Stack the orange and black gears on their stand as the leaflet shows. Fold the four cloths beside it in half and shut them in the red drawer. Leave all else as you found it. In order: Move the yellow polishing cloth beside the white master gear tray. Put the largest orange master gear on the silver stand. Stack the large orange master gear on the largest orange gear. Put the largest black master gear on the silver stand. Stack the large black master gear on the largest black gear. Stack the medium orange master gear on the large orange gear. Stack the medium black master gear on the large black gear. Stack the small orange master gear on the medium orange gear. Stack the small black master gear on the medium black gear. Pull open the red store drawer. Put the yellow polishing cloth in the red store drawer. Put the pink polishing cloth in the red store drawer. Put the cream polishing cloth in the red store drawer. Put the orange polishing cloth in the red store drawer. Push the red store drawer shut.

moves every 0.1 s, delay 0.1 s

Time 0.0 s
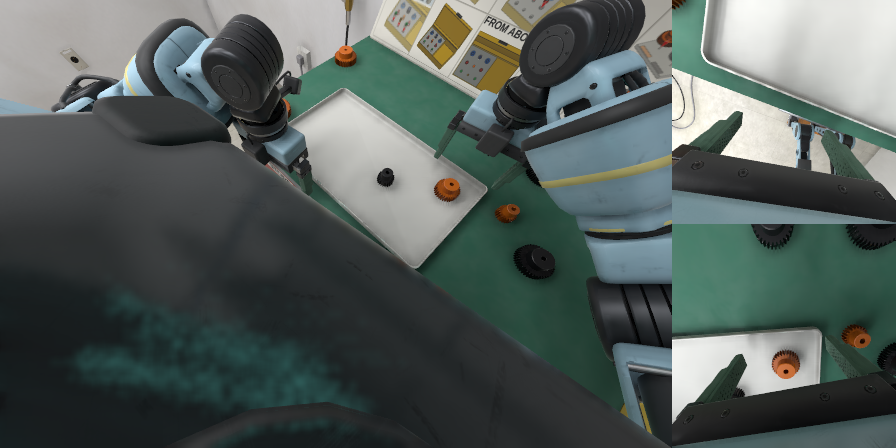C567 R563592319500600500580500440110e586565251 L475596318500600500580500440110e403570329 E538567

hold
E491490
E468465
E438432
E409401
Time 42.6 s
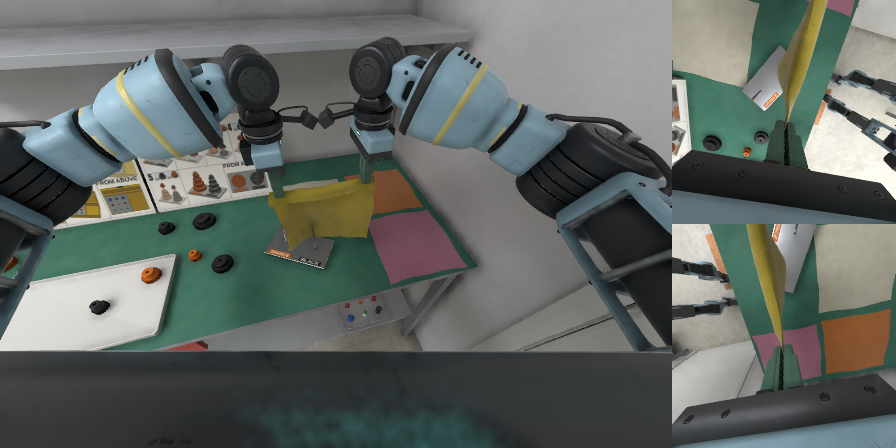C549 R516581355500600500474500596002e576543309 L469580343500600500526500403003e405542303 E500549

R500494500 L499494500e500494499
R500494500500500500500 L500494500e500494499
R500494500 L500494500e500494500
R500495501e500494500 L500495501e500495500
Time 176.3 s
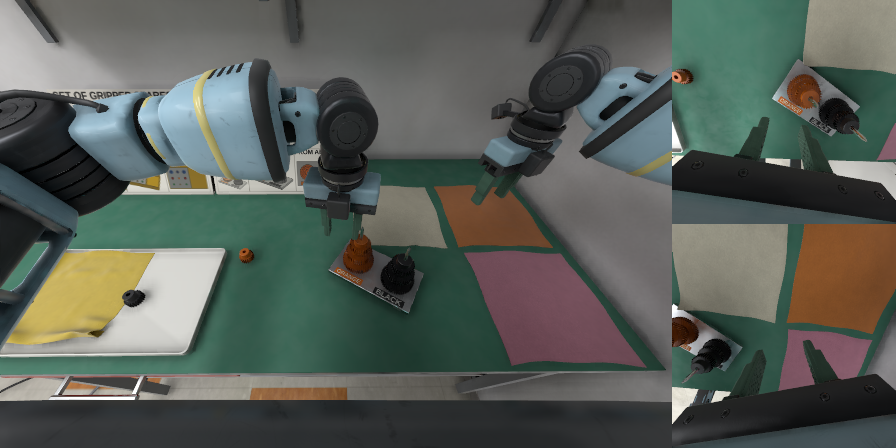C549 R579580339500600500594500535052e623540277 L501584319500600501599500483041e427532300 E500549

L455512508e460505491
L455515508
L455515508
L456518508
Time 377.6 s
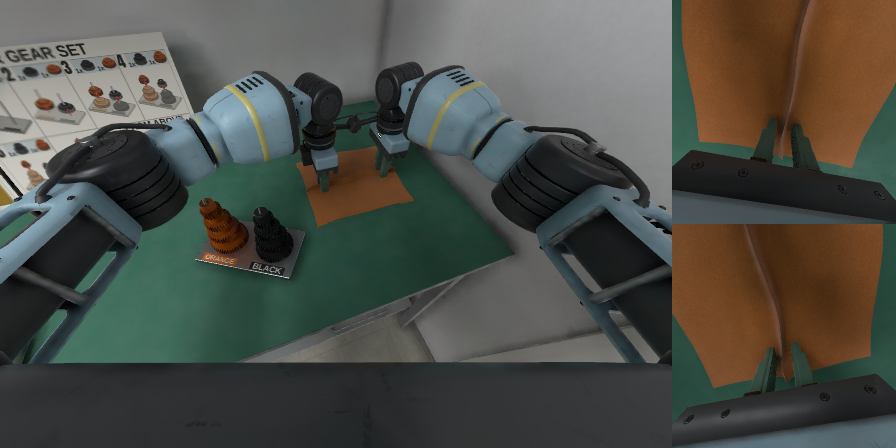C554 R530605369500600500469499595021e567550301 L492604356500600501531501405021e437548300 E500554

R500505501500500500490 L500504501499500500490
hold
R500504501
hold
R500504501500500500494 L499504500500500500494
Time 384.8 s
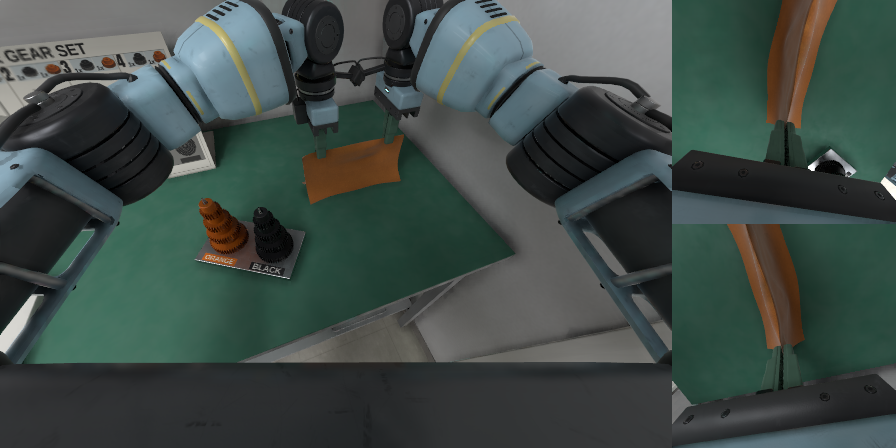C555 R530580369500600500469500595002e565537301 L492578356500600500531500405002e438536300 E500554

R500479500 L500479500
R500480500 L500480500
R500481500 L500482500
R500485500 L500485500
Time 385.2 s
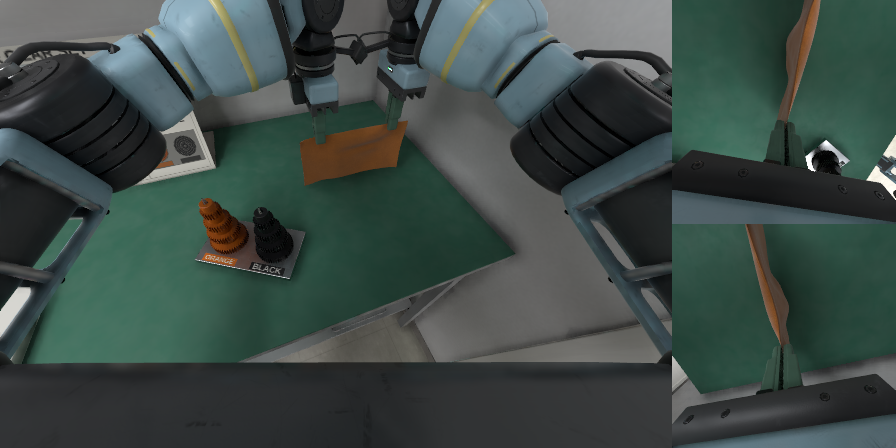C555 R530571369500600500469500595002e562532301 L492569356500600500531500405002e440530300 E500554

R500489500 L500489501
R500493500 L500493501
L500497500
hold
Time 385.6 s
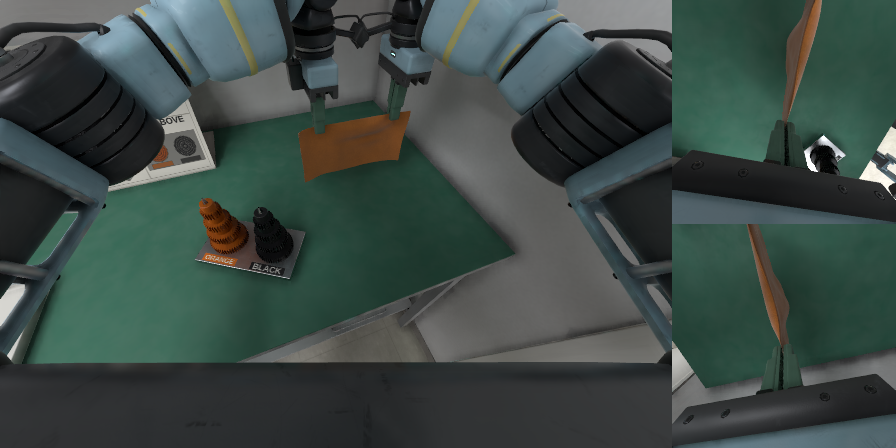C555 R530566369500600500469500595002e560529301 L491564356500600500531500405002e441528300 E500554

hold
hold
hold
hold
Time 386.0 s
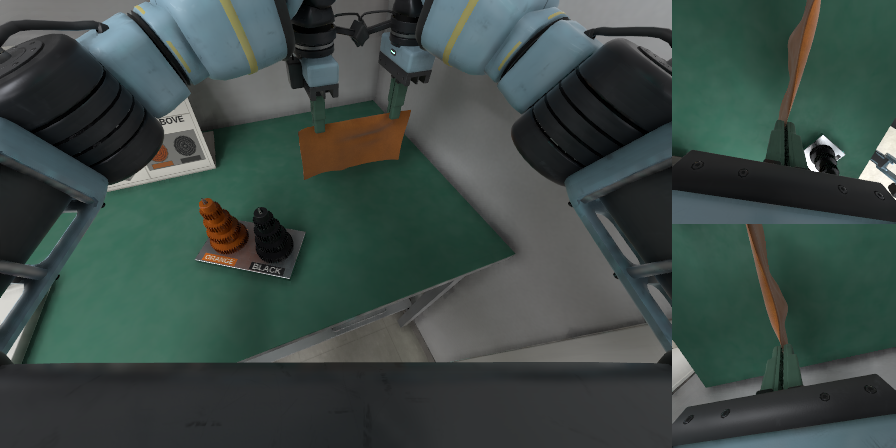C555 R530566369500600500469500595002e560529301 L492564356500600500531500405002e441528300 E500554

hold
hold
hold
hold
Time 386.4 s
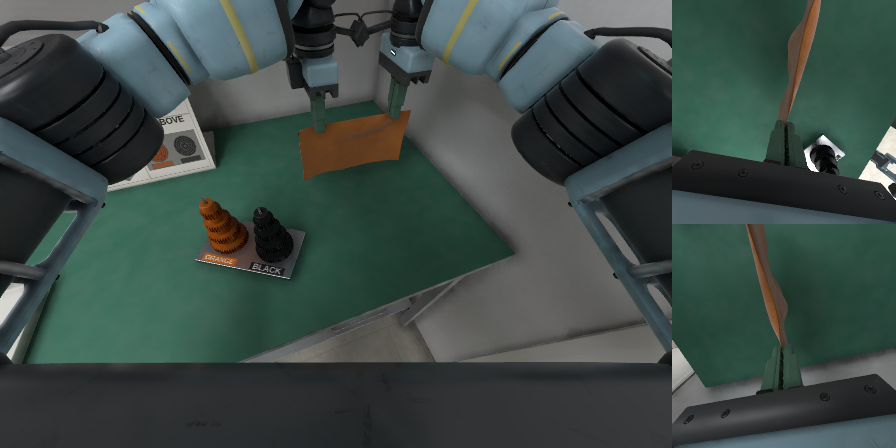C555 R530566369500600500469500595002e560529301 L492564356500600500531500405002e441528300 E500554

hold
hold
hold
hold
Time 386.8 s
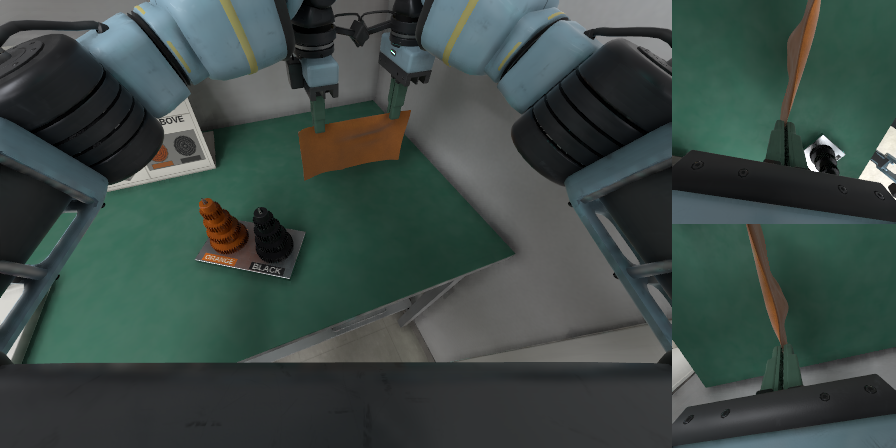C555 R530566369500600500469501595002e560529301 L491564356500600500531500405002e441528300 E500554

B496499500
B487497500
B475494501
B464491501
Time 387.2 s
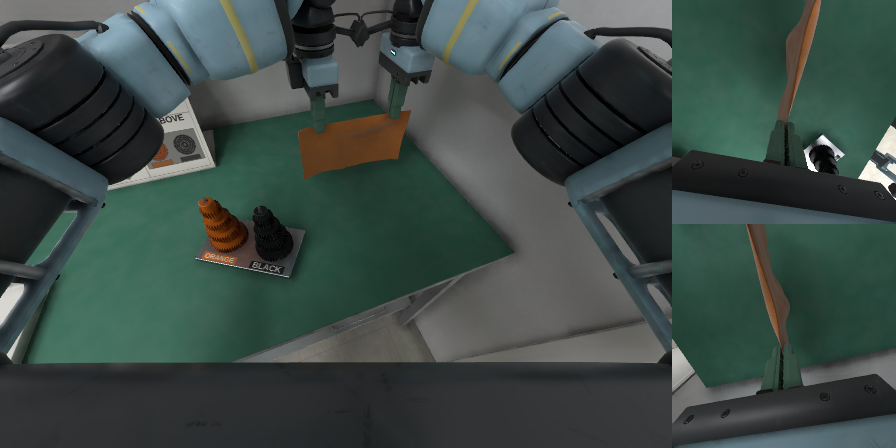C555 R530566369500600499469501595002e561529300 L492565356500600499531499405002e442527298 E500554

B454489501
B446487501
B440485502
B437484502
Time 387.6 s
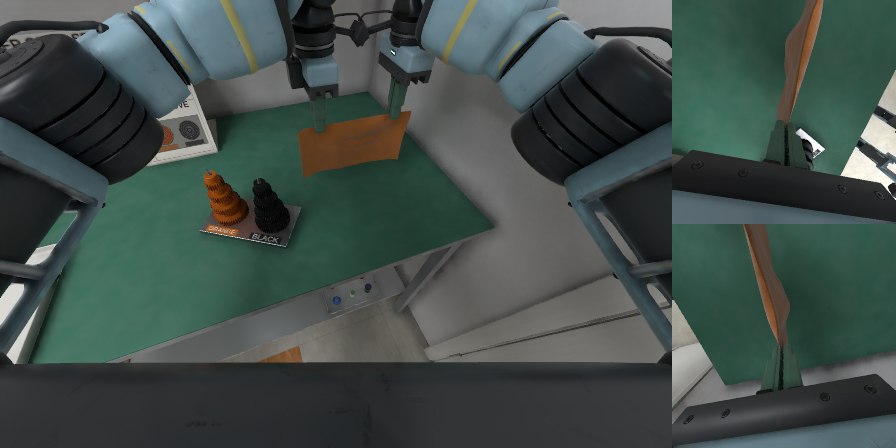C555 R530566369500600499469501595002e560529300 L492564356500600499531499405002e441528299 E500554

B436484502
B437485501
B440485501
B446487501
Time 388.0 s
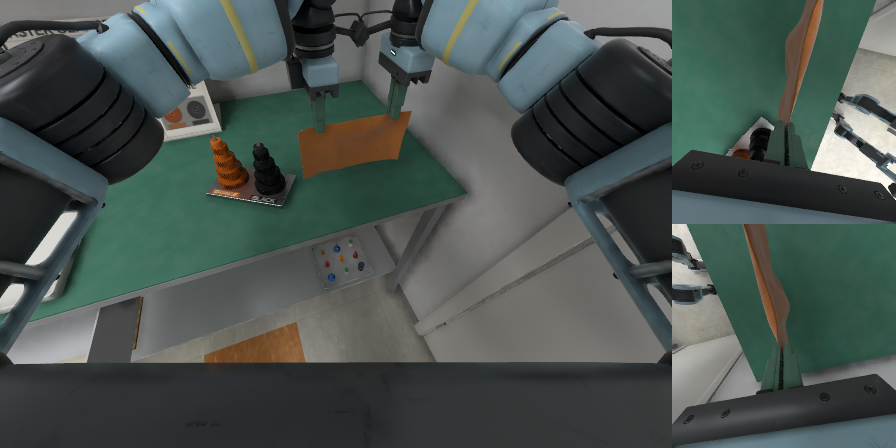C554 R530566369500600500469500595002e560529301 L492564356500600500531500405002e441528300 E500554

B454489501
B464491501
B474493501
B485496501
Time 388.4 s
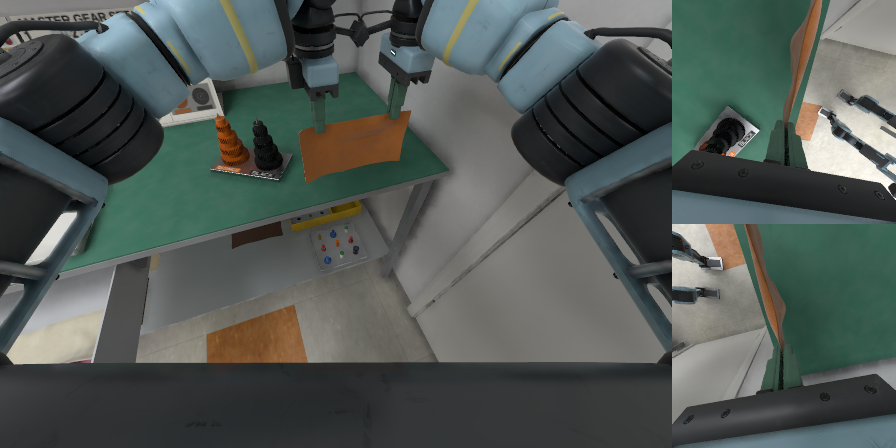C554 R530566369500600500469500595002e560529301 L491564356500600500531500405002e441528300 E500554

hold
B500502500
B500504501
B498506501
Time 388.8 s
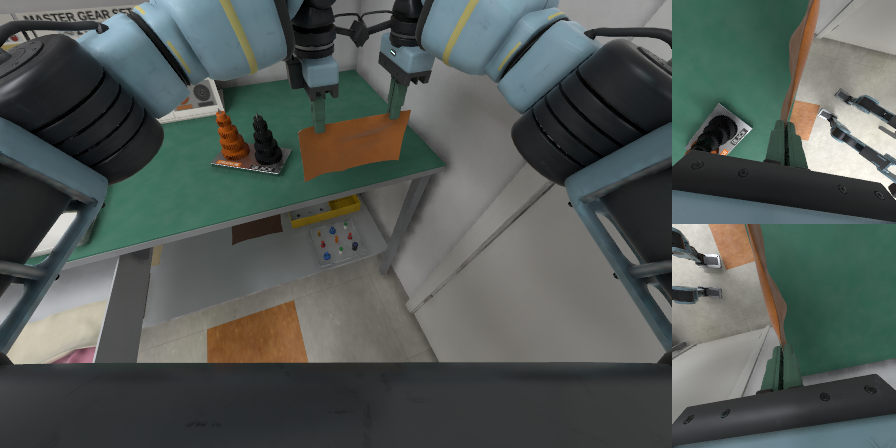C555 R530566369500600500469500595002e560529301 L491564356500600500531500405002e441528300 E500554

B497508502
B496511502
B495513503
B495514504
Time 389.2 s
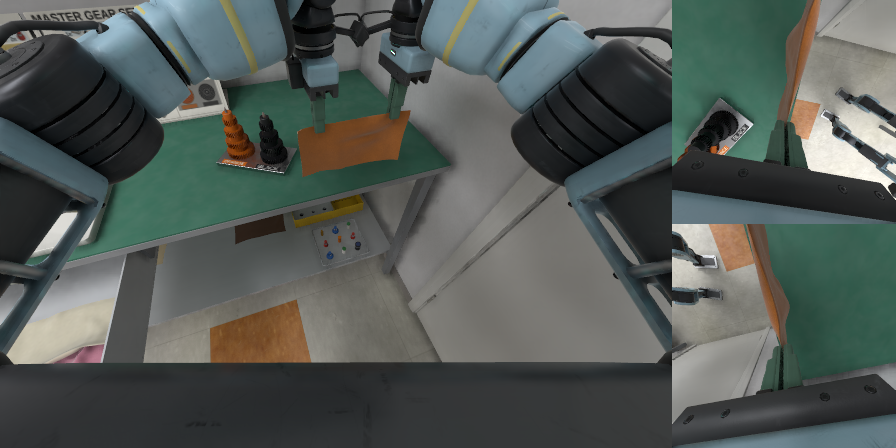C555 R530566369500600500469500595002e560529301 L491564356500600500531500405002e441528300 E500554

B494516504
B493518504
B493520505
B493522506
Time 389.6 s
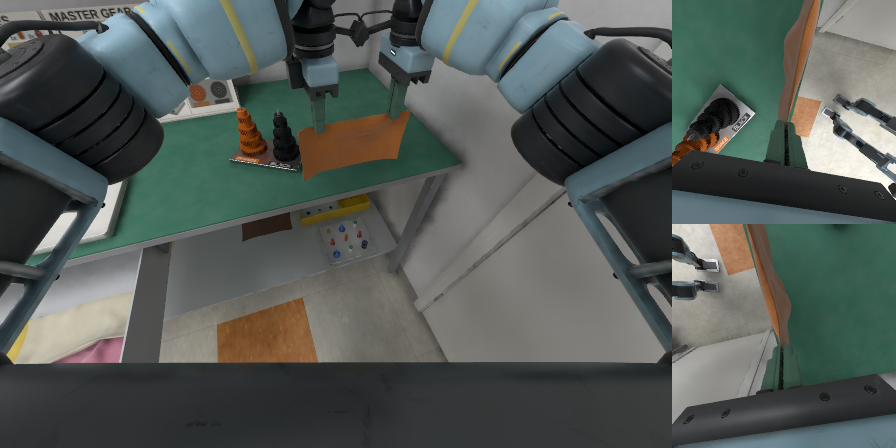C555 R530566369500600500469501595002e560529301 L491564356500600500531500405002e441528299 E500554

B492524506
B491526506
B491527507
B490528507
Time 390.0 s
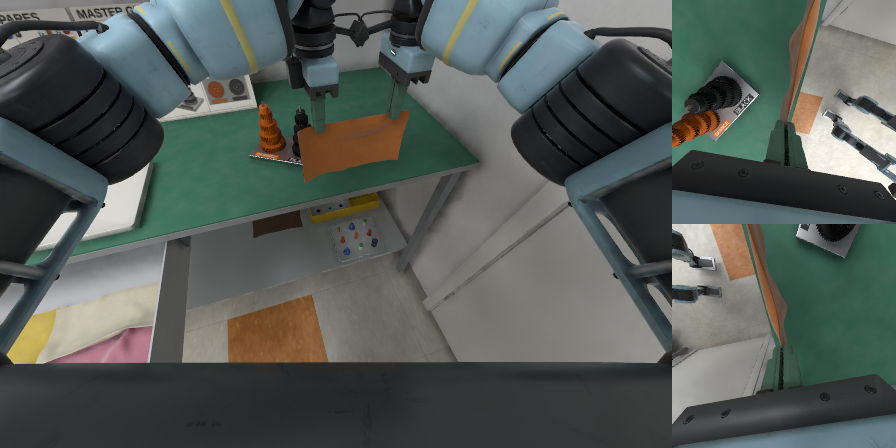C555 R530566369500600500469501595002e560529301 L491564356500600500531500405002e441528299 E500554

B489530507
B489532508
B489533508
B488534508
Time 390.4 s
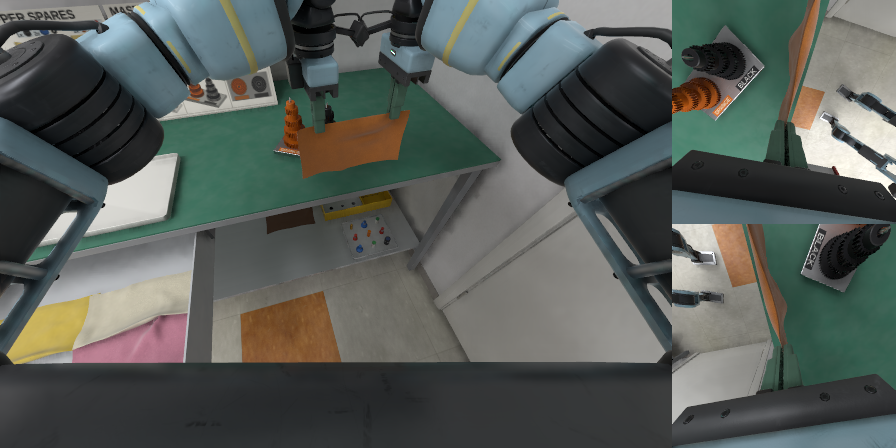C555 R530566369500600500469500595002e560529301 L491564356500600500531500405002e441528300 E500554

B488535509
B487537509
B487538509
B487538509
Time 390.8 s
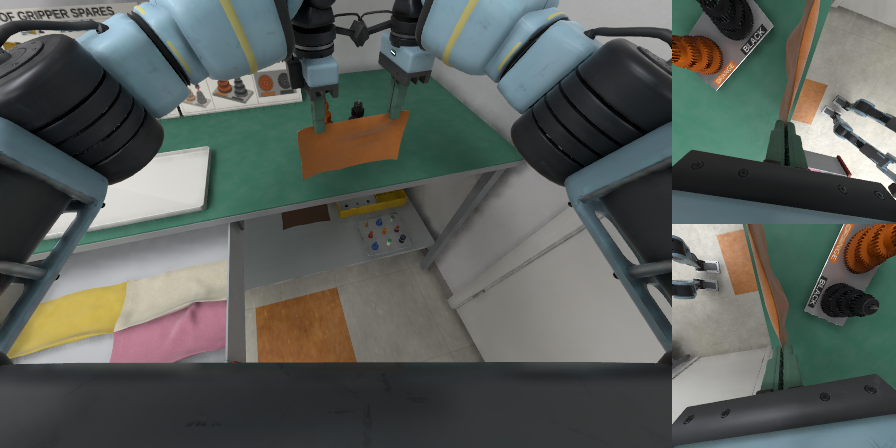C555 R530566369500600500469501595002e560529301 L491564356500600500531500405002e441528299 E500554

B487538510
B486539510
B486540510
B486541510
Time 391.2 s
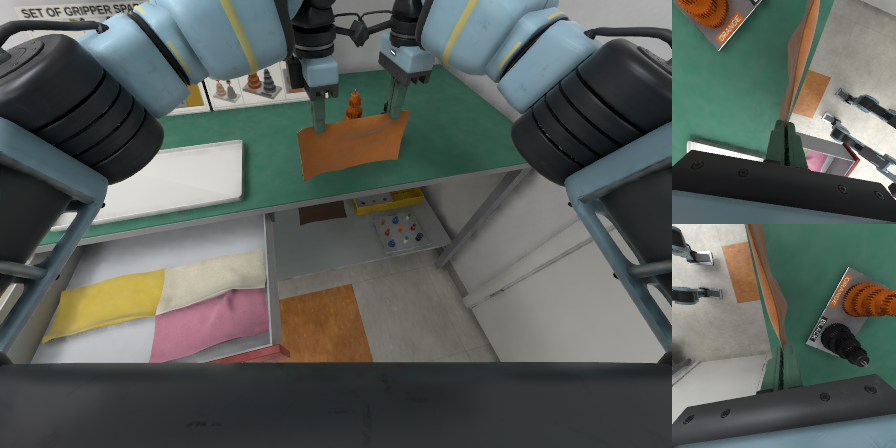C555 R530566369500600500469501595002e560529300 L491564356500600500531500405002e441528299 E500554

B486541510
B486541510
B486541510
B485541510
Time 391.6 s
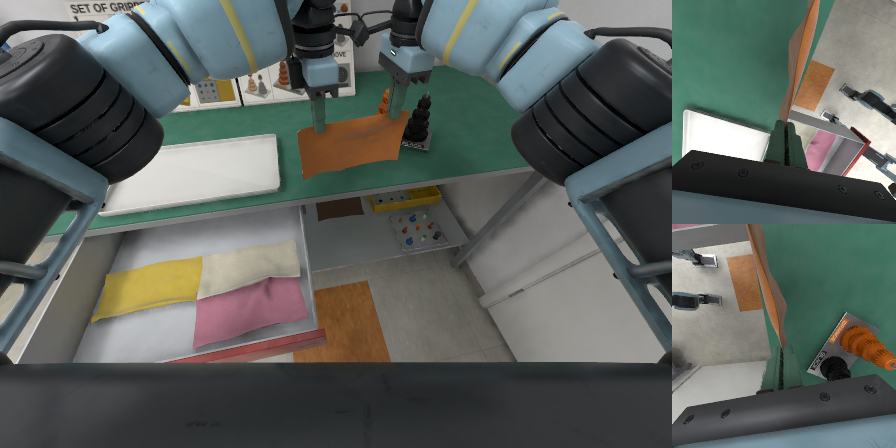C555 R530566369500600500469501595002e560529301 L492564356500600500531500405002e441528299 E500554

B485541510
B486541510
B486540510
B486540510
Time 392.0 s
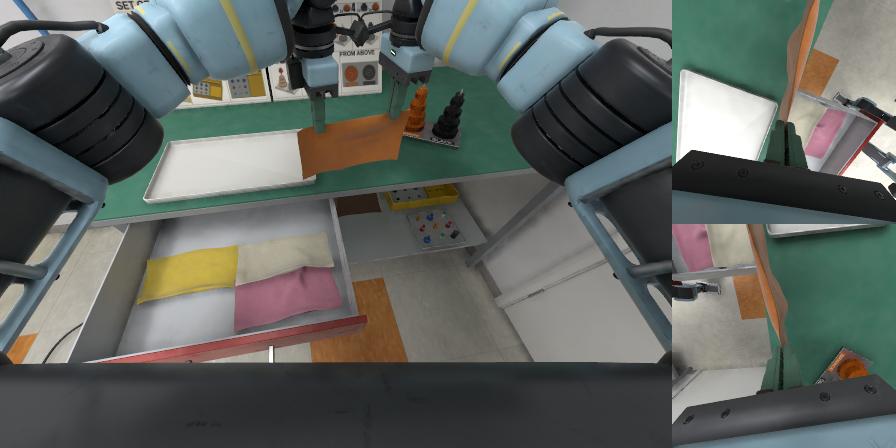C554 R530566369500600500469500595002e560529301 L492564356500600500531500405002e441528300 E500554

B487539510
B487539509
B487538509
B487537509
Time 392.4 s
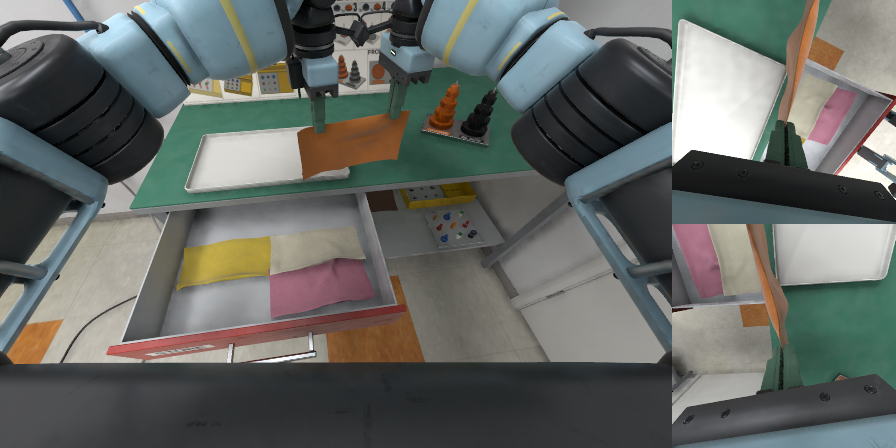C555 R530566369500600500469501595002e560529301 L492564356500600500531500405002e441528300 E500554

B487536509
B488535509
B489533508
B489532508
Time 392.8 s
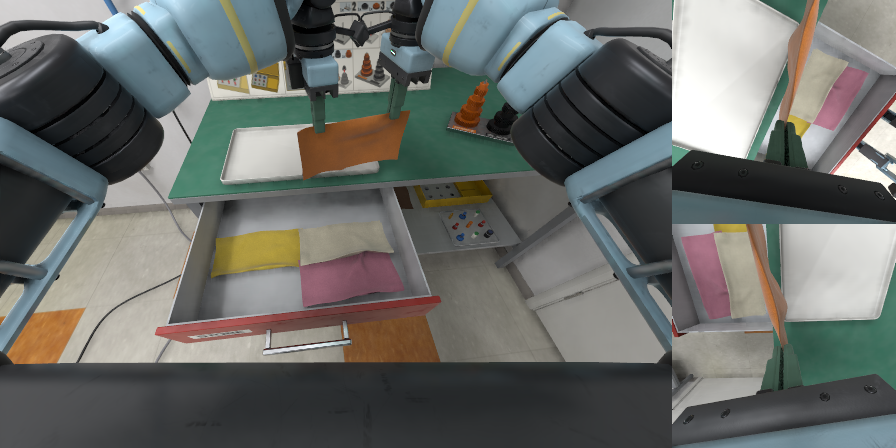C555 R530566369500600500469501595002e560529301 L492564356500600500531500405002e441528300 E500554

B489531508
B490530507
B490528507
B491526506
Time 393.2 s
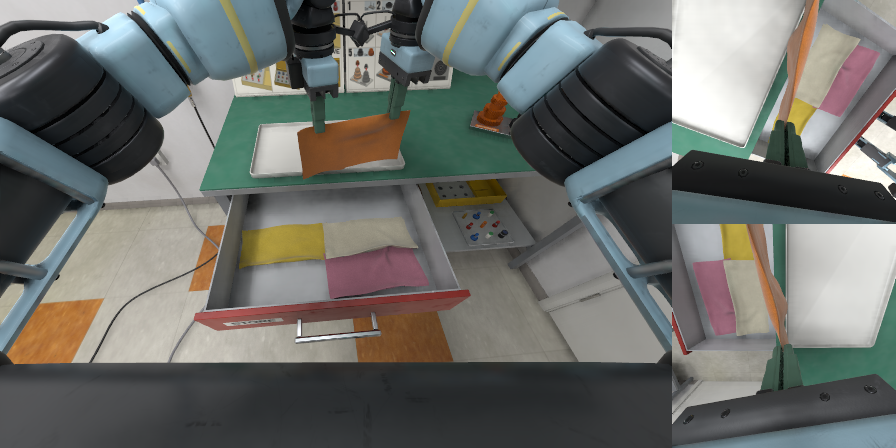C555 R530566369500600500469501595002e560529301 L492564356500600500531500405002e441528300 E500554

B491525506
B492523506
B493521506
B494519505
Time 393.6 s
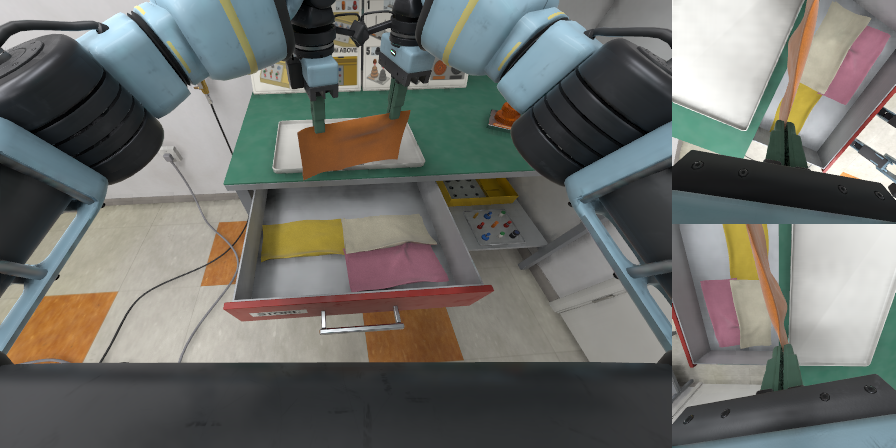C555 R530566369500600500469501595002e560529301 L492564356500600500531500405002e441528300 E500554

B494517504
B495516503
B495514503
B496511503
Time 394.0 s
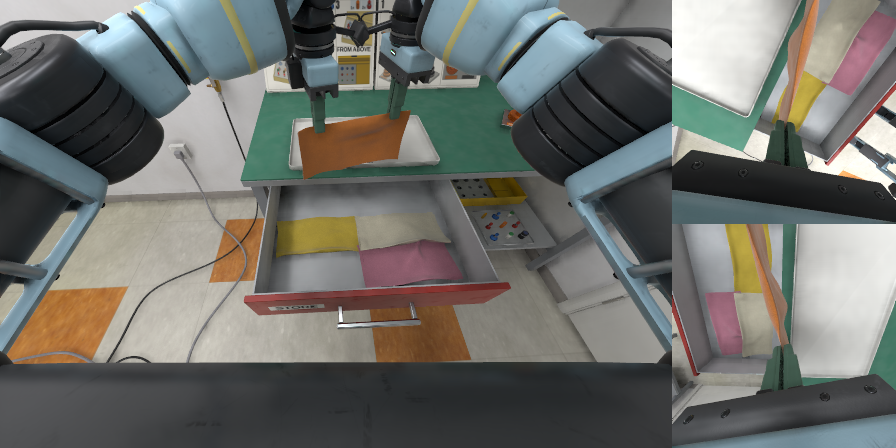C555 R530566369500600500469501595002e560529301 L492564356500600500531500405002e441528300 E500554

B497509502
B498507502
B498505501
hold
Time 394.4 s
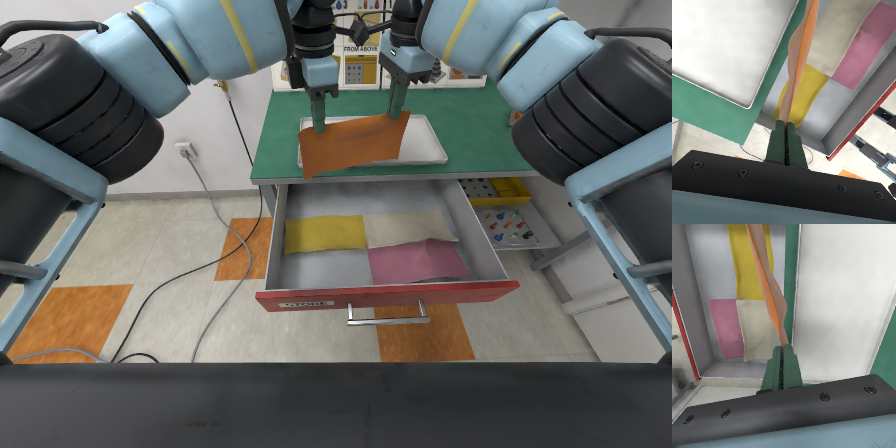C555 R530566369500600500469501595002e560529301 L492564356500600500531500405002e441528300 E500554

hold
hold
hold
hold
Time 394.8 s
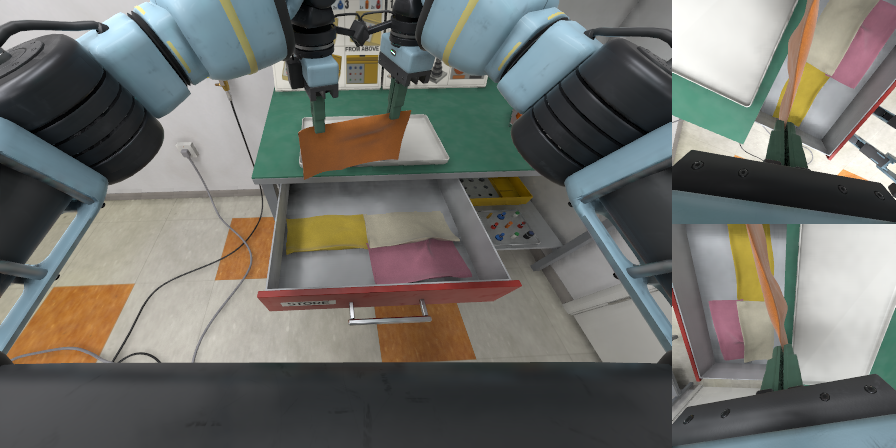C555 R530566369500600500469500595002e560529301 L491564356500600500531500405002e441528300 E500554

hold
hold
hold
R498501497500501500500 L498501499500501500500
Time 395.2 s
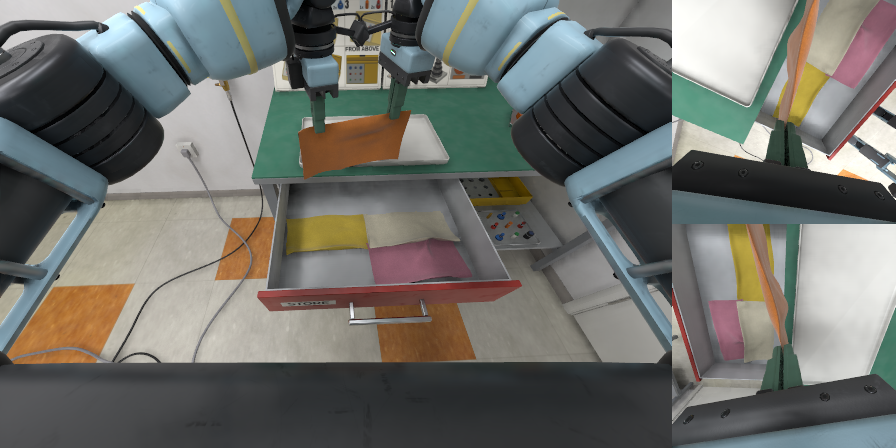C555 R530566369500600500469501595002e560529301 L492564356500600500531500405002e441528300 E500554

R496502494500502500500 L496502496500502500500
R494503489500504500500 L493504493500503500500
R492505484500505500500 L490505491500505500500
R489506480500506500500 L487506489500507500500
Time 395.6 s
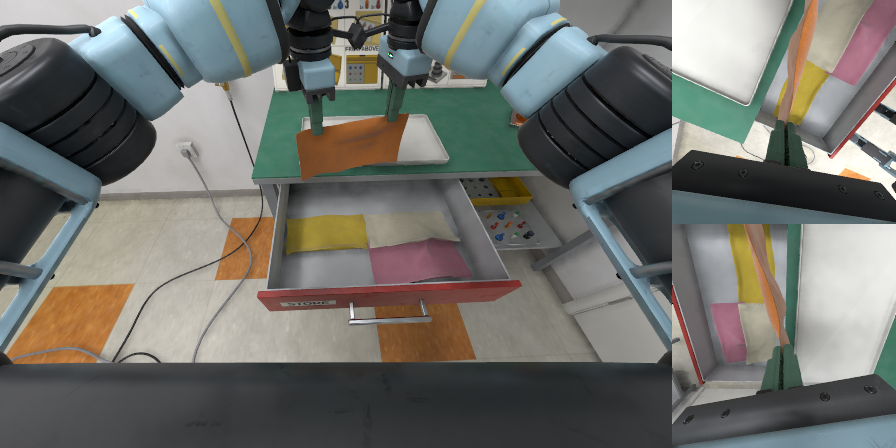C555 R529567367500600500472500596002e564531301 L490565354500600500528500404002e438529300 E500554

R488506478500507500500 L485507488500507500500
R487507476500508501500e518507499 L484507487499507500500
R487508475500508501500e518503498 L485507487499508500500
R487508475499507500500e513499498 L486508487500508500500
